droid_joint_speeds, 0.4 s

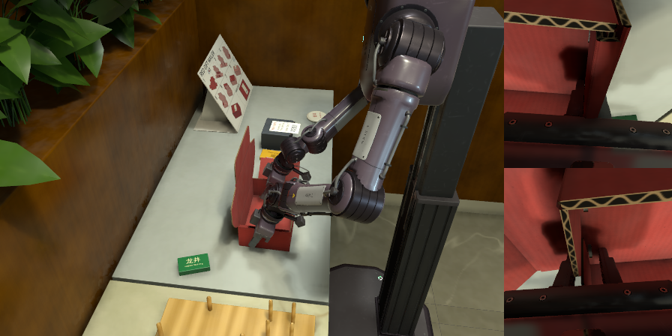R joints -8 12 -40 76 18 -43 29, 389 -101 19, 43 -1 -90, 3 100 0, 30. L joints 16 33 -74 80 -1 -45 76, 394 134 23, 41 -1 -91, 2 100 0, 9. Torso joints 901. Base. Camera 240 1082 1027, 13 -79 -60, -99 -15 -2

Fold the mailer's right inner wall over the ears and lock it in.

[-0.10, 0.12, 0.01, 0.46, 0.06, -0.34, -0.09, 0.73, 0.00, 0.00, 0.00, 0.00, 0.00, 0.00, 0.00, 0.94, 0.000, 0.000, 0.000, 0.000]
